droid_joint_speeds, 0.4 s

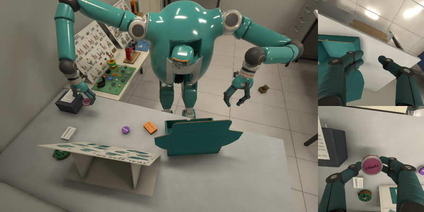R joints 23 122 -55 111 113 -46 -79, 258 -560 895, 1 0 -100, 20 98 0, 37, tips 0 -27 145, 12 27 146, -12 28 146. L joints 51 67 -33 132 76 -93 -23, 381 213 957, 21 -13 -97, 2 99 -13, 34, tips 0 26 145, 12 -25 147, -12 -25 146. Torso joints 480. Base. Camera 894 -148 1580, -64 -1 -77, 4 100 -4

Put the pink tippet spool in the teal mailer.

[0.02, -0.05, 0.26, 0.25, -0.26, -0.15, 0.50, 0.82, 0.000, 0.000, 0.000, 0.000, 0.000, 0.000, 0.000, 0.000, 0.000, 0.00, 0.00, 0.00, 0.00, 0.00, 0.00, 0.00, 0.73, 0.000, 0.000, 0.000, 0.000, 0.000, 0.000, 0.000, 0.000, 0.000, 0.000, 0.000, 0.000, 0.000]
